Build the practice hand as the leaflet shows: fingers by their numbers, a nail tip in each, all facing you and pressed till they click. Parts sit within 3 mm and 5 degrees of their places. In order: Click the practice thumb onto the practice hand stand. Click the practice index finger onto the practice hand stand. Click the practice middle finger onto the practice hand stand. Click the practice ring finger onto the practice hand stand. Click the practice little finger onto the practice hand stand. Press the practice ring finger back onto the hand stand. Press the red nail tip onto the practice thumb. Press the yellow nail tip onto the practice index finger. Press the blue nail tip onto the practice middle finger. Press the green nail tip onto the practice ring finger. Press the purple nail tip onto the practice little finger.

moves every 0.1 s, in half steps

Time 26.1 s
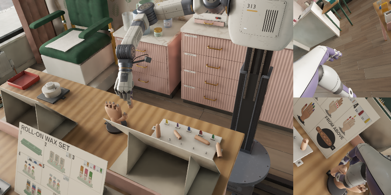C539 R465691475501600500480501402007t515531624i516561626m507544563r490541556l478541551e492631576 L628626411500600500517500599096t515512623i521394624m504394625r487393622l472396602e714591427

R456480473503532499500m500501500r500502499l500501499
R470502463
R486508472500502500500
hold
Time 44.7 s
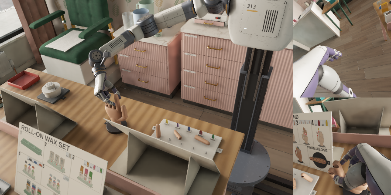C539 R451688473565570470454505412019t516524624i515570626m507544568r490541561l479540556e491640559 L627626411500600500517500599096t515512623i521394624m504394625r487393622l472396602e714591427

Rt499500500m500500506l500499502
R502494501499500502500m500499504r500500502l500500502
R507470498501500504500m500500502r500500502
R519444493504498508500m500500502
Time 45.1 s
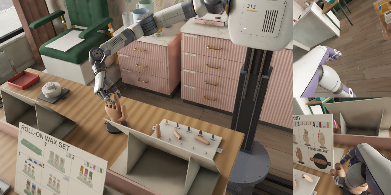C539 R451684472563571470454504411019t515523624i515571626m507544573r490541564l478539558e491639561 L627626411500600500517500599096t515512623i521394624m504394625r487393622l472396602e714591427

R548440480510496520500r500500502l501500501
R579448469514494534500r500500502l501500501
R599468460518492542500
R603494460518490543500t500499500r500499501
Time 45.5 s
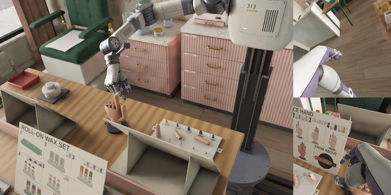C539 R465676467548586480456504410019t515524624i515571626m507544574r490541565l479539559e490629571 L628626411500600500517500599096t515512623i521394624m504394625r487393622l472396602e714591427

R599528458516490541500e496486494
R587554463515494538500e497504482
R573572469512494533500
R567586473510494528500
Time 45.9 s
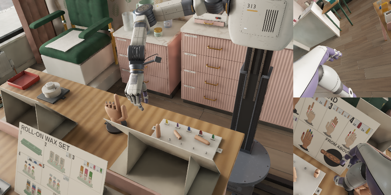C539 R483686460522597493461502408020t515523624i515571626m507544574r490540566l479539559e490630568 L628626411500600500517500599096t515512623i521394624m504394625r487393622l472396602e714591427

R560590475509496526500
R557592478509496526500
R548590482507496523500
R534584486505498516500
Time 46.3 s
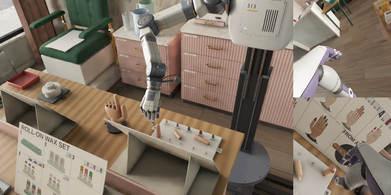C539 R496708455503600500464501407020t515523624i515571626m507544574r490540566l479539559e492641560 L628626411500600500517500599096t515512623i521394624m504394625r487393622l472396602e714591427

R519572493503500509500
R505554497
R500530500
hold
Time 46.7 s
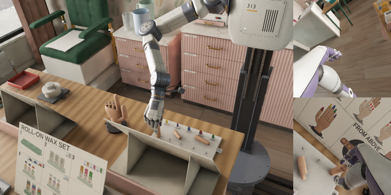C539 R497718455500600501464501407020t515523624i515571626m507544574r490540566l479539559e494647557 L627626411500600500517500599096t515512623i521394624m504394625r487393622l472396602e714591427

hold
R500500500
hold
R498498499500498500500
R496494499t500505500i500494500
R496494499
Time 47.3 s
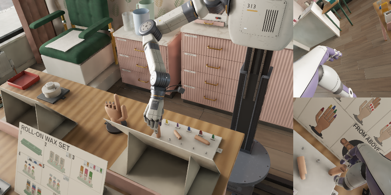C539 R497717454500600500465500406019t515523624i515570626m507544574r490540566l479539559e494647557 L627626411500600500517500599096t515512623i521394624m504394625r487393622l472396602e714591427

Rt500505500i500494500
Rt500505500i500493500
Rt500504500i500494500
Rt500504500i501493500
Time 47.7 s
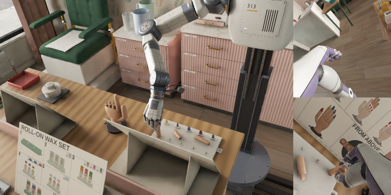C539 R496717454500600500465500406008t515530625i515561626m507544574r490540566l479539559e494647557 L628626411500600500517500599096t515512623i521394624m504394625r487393622l472396602e714591427

Rt500500499i500497500
Rt500507498i501491497m500500499r500500499
Rt501514495i502485494m500500497r500500497l500500497
Rt502520494i503481492
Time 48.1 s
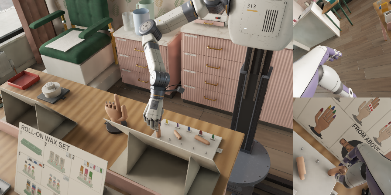C539 R496717454500600500465500406007t515530624i516558626m507544573r490540565l479539559e494647557 L627626411500600500517500599096t515512623i521394624m504394625r487393622l472396602e714591427

Ri503483493m500500497r500500497
Rm500500497r500500497l501501498
R500496500m500500497l501501498
R500474500m500500497r500500497l501501498
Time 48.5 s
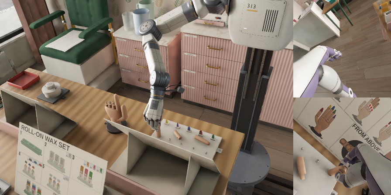C539 R496717454500600500465500406006t515531624i516558625m507544569r490540561l479540555e494647557 L627626411500600500517500599096t515512623i521394624m504394625r487393622l472396602e714591427

R497446501m500500497r500500497l500500498e487470508
R477428514
R453424529m500500497r500501497l500500498
R435430540
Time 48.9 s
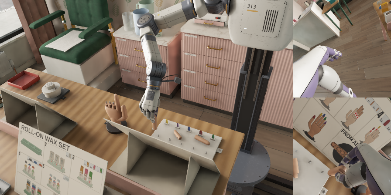C539 R492703457500600500465500407006t515531624i516558625m507544566r490540558l479540553e491639561 L628626410500600500517500599096t515512623i521394624m504394625r487393622l472396602e714591427

R427434546m500500497l500501498
R422436546
R422438546501498498500m500501498r499501499
R425440545
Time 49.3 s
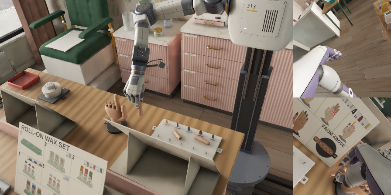C539 R476689467500600500465501406006t515531624i516558625m507545564r490541557l478541551e490628571 L627626411500600500517500599096t515512623i521394624m504394625r487393622l472396602e714591427

R422440546
R422440546r500502499
R421444544
R422448534
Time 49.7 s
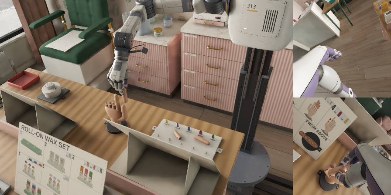C539 R459677477501600500465501406006t515531624i516558625m507545563r490543556l478541551e491621578 L628626411500600500517500599096t515512623i521394624m504394625r487393622l472396602e714591427

R427458519
R446482491
R466502468
R484510472
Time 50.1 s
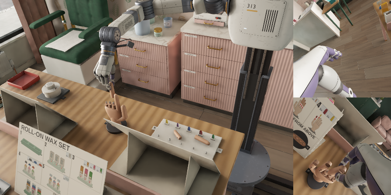C539 R447672476501600500466501406006t515531624i516558625m507545563r490543556l478541551e489623572 L627626411500600500517500599096t515512623i521394624m504394625r487393622l472396602e714591427

hold
R500500500
hold
hold
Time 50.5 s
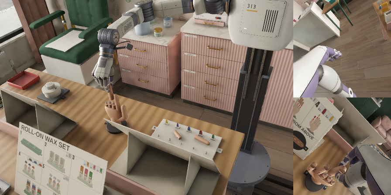C539 R446672475501600500465501406006t515531624i516558625m507545563r490543556l478541551e489624571 L628626411500600500517500599096t515512623i521394624m504394625r487393622l472396602e714591427

hold
R501504498
R503506499503502499500
R503510499503504499500
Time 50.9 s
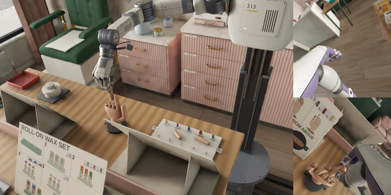C539 R446673475501600501465502406006t515531624i516558625m507545563r490543556l478541551e489624570 L627626410500600500517500599096t515512623i521394624m504394625r487393622l472396602e714591427

R503510499503504499500
R503512499504504499500
R503510499t503519494
R500510500
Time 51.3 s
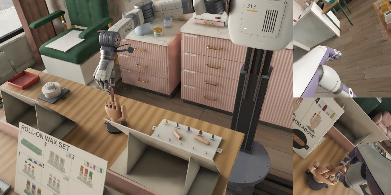C539 R447675474502600503463504407006t515531624i516558625m507545563r490543556l478541551e489625569 L627626411500600500517500599096t515512623i521394624m504394625r487393622l472396602e714591427

R500512500
R500512500
R500510500
R500510500
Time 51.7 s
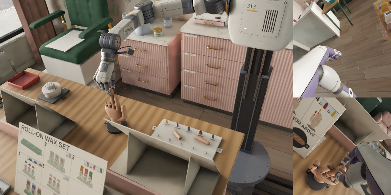C539 R447677474502600504462504407006t516531624i516558625m507545563r490543556l478541551e489626569 L627626411500600500517500599096t515512623i521394624m504394625r487393622l472396602e714591427

R500510500
R500512500
R500512500e500498500
R500512500e499498497
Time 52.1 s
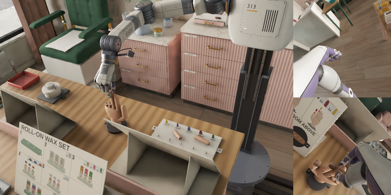C539 R447680474502600503463504407006t516531624i516558625m507545563r490543556l478541551e489626569 L627626411500600500517500599096t515512623i521394624m504394625r487393622l472396602e714591427

R500510500e500500500
R500500500
hold
hold
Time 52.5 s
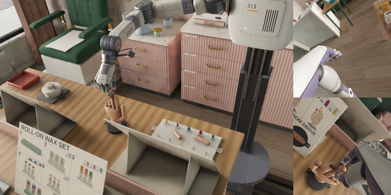C539 R447680474502600503463504407006t516531624i516558625m507545563r490543556l478541551e489626569 L628626411500600500517500599096t515512623i521394624m504394625r487393622l472396602e714591427

hold
hold
hold
R500502500
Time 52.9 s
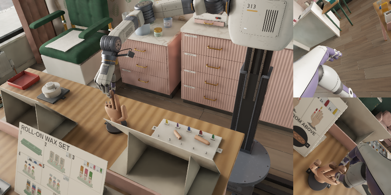C539 R447680474502600503463504407006t516531624i516558625m507545563r490543556l478541551e489626569 L628626411500600500517500599096t515512623i521394624m504394625r487393622l472396602e714591427

R500504500500498500500
R500510500
R500518500
R500524500
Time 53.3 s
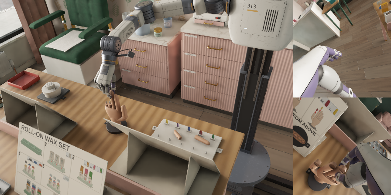C539 R447681474501600503463503407006t516531624i516558625m507545563r490543556l478541551e489626569 L628626411500600500517500599096t515512623i521394624m504394625r487393622l472396602e714591427

R499530502
hold
R498528499t501518494i503482493
hold
hold
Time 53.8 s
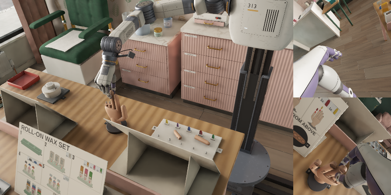C539 R447681474501600502463503407006t515531624i516558625m507545563r490543556l478541551e489626569 L628626411500600500517500599096t515512623i521394624m504394625r487393622l472396602e714591427

R498516499
R498506499
R498500499
R500494500t501514496i502486495
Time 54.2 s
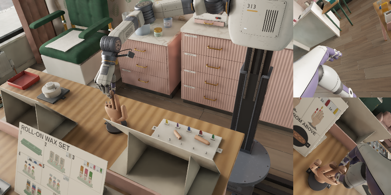C539 R447681474502600504463504407007t515530624i516558625m507545563r490543556l478541551e489626569 L627626411500600500517500599096t515512623i521394624m504394625r487393622l472396602e714591427

R500494500t500505499i501495499
Rt500499500i500501500
Rt500497500i500503500
Rt500495500i500505500
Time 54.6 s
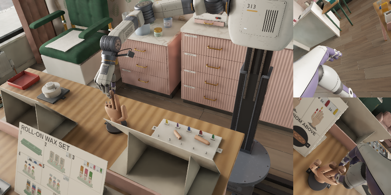C539 R447680474502600503463504407011t515528624i516560625m507545563r490543556l478541551e489626569 L628626411500600500517500599096t515512623i521394624m504394625r487393622l472396602e714591427

Rt500492500i499512500m500498503r500498504l500500503
Rt500494500i499510500m500499503r500499503l500499503
Rt500498500i499506500m499499507r500498507l501498506
Rt500501500m499500506r500499504l500499503
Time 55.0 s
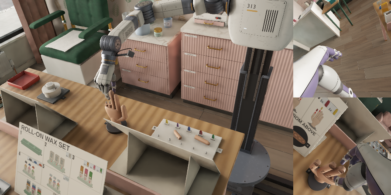C539 R447680474502600503463504407021t515522624i515571625m507544567r490541559l478540554e489626569 L627626411500600500517500599096t515512623i521394624m504394625r487393622l472396602e714591427

Rm499500506l500500503
R502496501m500500505r500500502l500500502
R509480497501500503500m500500502r500500502
R524466491502502507500t500501500i500498500m500500502r500500503l501499502
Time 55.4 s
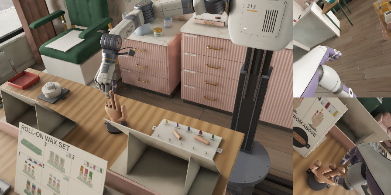C539 R448677474500600504463504407019t515523624i515571626m506543573r490540564l478540558e489625569 L627626411500600500517500599096t515512623i521394624m504394625r487393622l472396602e714591427

R557488478505504512500t500505499i501494499m500501500
R588520467508506520500t499500500i500498500m500500501r500500502
R605540460510508522500t500501500
R603542460509508524500
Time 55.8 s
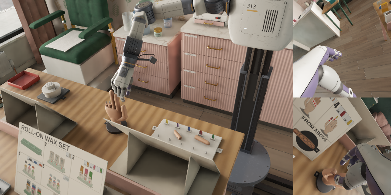C539 R466681467486599510458503409017t515525624i515569626m506543574r490540566l479539559e489627568 L628626411500600500517500599096t515512623i521394624m504394625r487393622l472396602e714591427

R599542460510508522500i500501500
R601542461512508523500
R601542461512508523500e507548418
R601542461511508525500
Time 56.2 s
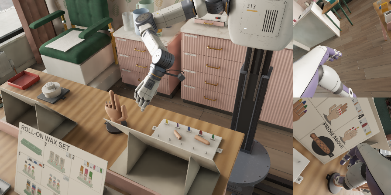C539 R487690460471594519452503412017t515525624i515569626m506543574r490540566l479539559e490636555 L627626411500600500517500599096t515512623i521394624m504394625r487393622l472396602e714591427

R599542460512508523500
R603546461512508523500
R599544460514508523500
R601544461514508521500e557552388
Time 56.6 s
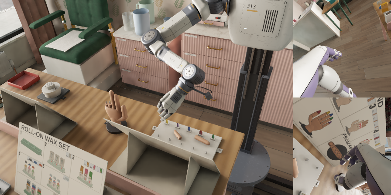C539 R508699452457586528447501415017t515525624i515569626m506543574r490540566l479539559e498650533 L627626411500600500517500599096t515512623i521394624m504394625r487393622l472396602e714591427

R598544462514508521500e566546391
R600546463514508521500e578544395
R603546461514508521500e591542399
R599544460514508521500e599536406
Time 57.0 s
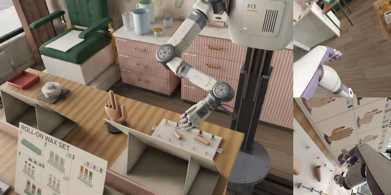C539 R529708444446575540441501419017t515525624i515569626m506543574r490540566l479539559e514659511 L627626411500600500517500599096t515512623i521394624m504394625r487393622l472396602e714591427

R598546462515508519500e607522408
R602548463515508519500e608484394
R596544463515506519500e613470397
R582540465513506519500e621490425
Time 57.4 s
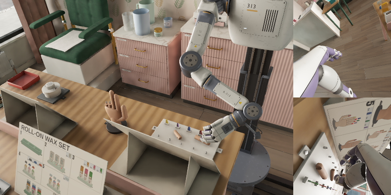C539 R549717437438561551437500423017t515525624i515569626m506543574r490540566l479539559e537658490 L627627411500600500517500599096t515512623i521394624m504394625r487393622l472396602e714591427

R557540480509506511500e598516468
R527534496504504506500e559526498
R505520504e521518507
R499508504
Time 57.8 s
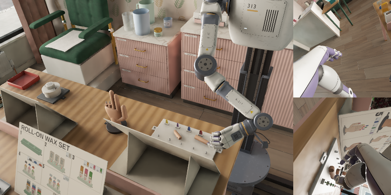C539 R555723435437556554435500424017t515525624i515569626m506543574r490540566l479539559e552662486 L628626411500600500517500599096t515512623i521394624m504394625r487393622l472396602e714591427

R498502499500498500500
hold
R503500499500500500500
R500494500
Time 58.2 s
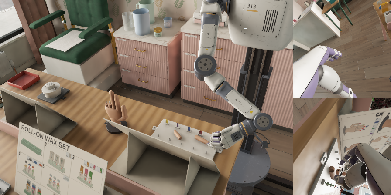C539 R555723435437556554435500424017t515525624i515569626m506543574r490540566l479539559e552662486 L628626410500600500517500599096t515512623i521394624m504394625r487393622l472396602e714591427

R497472501496500494500e469466486
R489454507489500488500i500499500e436432475
R475468519479498474500t500505499i500494499r500500499e400444504
R466496529470498461500t500502500i500498500r500499500e383478544
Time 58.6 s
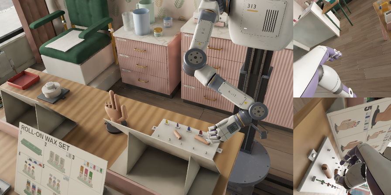C539 R552717437445570546436500423013t515527624i515566625m506543574r490540566l479539559e540653485 L628627410500600500517500599096t515512623i521394624m504394625r487393622l472396602e714591427

R467518529473500466500t500506499i500494499m500500499r500500499e409502555
R476526524483500480500t500498500i500501500m500500501r500500501
R489520513494500492500t500499500m500500501
R497506501t500498501
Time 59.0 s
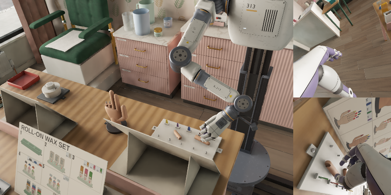C539 R548722441455581538437500423012t515527624i516566625m506543574r490540566l479539559e526654493 L627626411500600500517500599096t515512623i521394624m504394625r487393622l472396602e714591427

hold
hold
R492514506498500499500
R486528510497500497500
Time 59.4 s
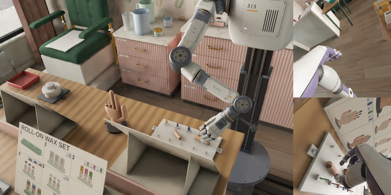C539 R548723441455581537436500423013t515527624i516567625m506543575r490540566l479539559e526654494 L628626410500600500517500599096t515512623i521394624m504394625r487393622l472396602e714591427

R486532512
R489526509499498497500
R492514506
hold
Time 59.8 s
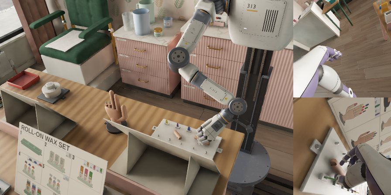C539 R545728443456582536437500422013t515527624i516567625m506543575r490540566l479539559e525656497 L627626411500600500517500599096t515512623i521394624m504394625r487393622l472396602e714591427

hold
Rt500506500i500496500
hold
hold
Rt500505500i500496500
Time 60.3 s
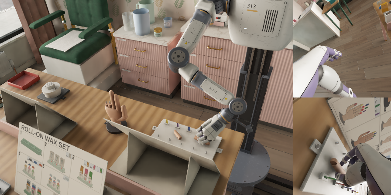C539 R545728443456582536437500422007t515532625i516563625m506543575r490540566l479539559e524656497 L627626411500600500517500599096t515512623i521394624m504394625r487393622l472396602e714591427

Rt500500499i500496500
Rt500504499i500497499m500500499r500500499
Rt501511497i501490497m500500497r500500497l500501498
Rt502518494i503485494l501500497
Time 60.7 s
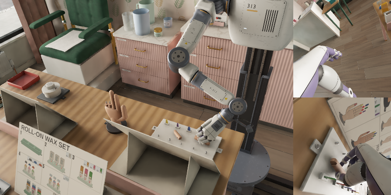C539 R545728443456582536437500422004t515533624i515562625m506544573r490540565l479539558e524656497 L627626411500600500517500599096t515512623i521394624m504394625r487393622l472396602e714591427

Rt502519493i503484494m500500497r500500497l501500497
Ri503483494m500500497r500500497l501500498
Rm500500497r500500497l500500498
Rm500500497r500500497l500500498
Rm500500497r500500497l500500498
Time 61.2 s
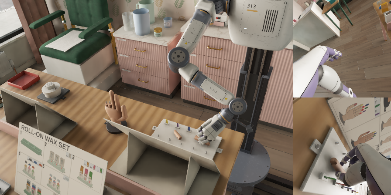C539 R545728443456582536437500422003t515535624i516562625m506544569r490540561l479539555e524656497 L627626411500600500517500599096t515512623i521394624m504394625r487393622l472396602e714591427

R500496500
R500472500m500500497r500501497l500501498
R497444503498500499500e477472499
R480424523492500491500t501517494m500500497e444462524
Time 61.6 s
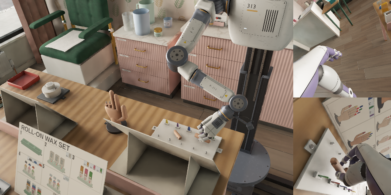C539 R545722443456583535437500422003t515535624i516562625m507544566r491541558l479540552e522653497 L627626411500600500517500599096t515512623i521394624m504394625r487393622l472396602e714591427

R460420546487500483500r499501499l500501499e414458559
R443424566482500477500e399456592
R436430574479500472500m500501499r499501499l500501499e399454619
R435436580478500470500e407450640
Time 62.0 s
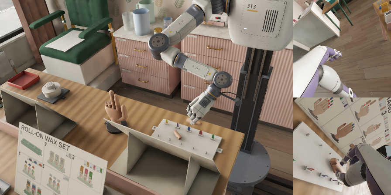C539 R535706455470592524437500422003t515535624i516562625m507544564r490542557l478541551e502644515 L627626411500600500517500599096t515512623i521394624m504394625r487393622l472396602e714591427

R433438579478500472500e420444657
R433442577478500472500t502517494m500501499r500502499e439438670
R429442576476500469500e460428685
R422446572475500467500e485420692
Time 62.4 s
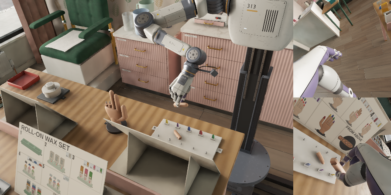C539 R521694471491599507438500422004t515535624i516562625m507545563r490543556l478541551e488631551 L628627410500600500517500599096t515512623i521394624m504394625r487393622l472396602e714591427

R415450567475500467500
R405456560475498467500
R402462551475498467500
R402470538474500469500
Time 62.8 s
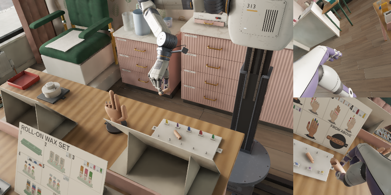C539 R503684483515598489439501421004t515535624i516562625m507545562r490543556l478541551e494615587 L627626411500600500517500599096t515512623i521394624m504394625r487393622l472396602e714591427

R407476527476500471500
R412482520479500474500
R419490512482500477500
R424494507484500478500
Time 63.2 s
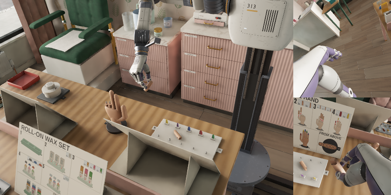C539 R485680487534591475439501421004t515535624i516562625m507545562r490543556l478541551e498610596 L628626411500600500517500599096t515512623i521394624m504394625r487393622l472396602e714591427

R427496504484500478500
R425498503483500480500
R422498500483500480500
R416498498482500477500
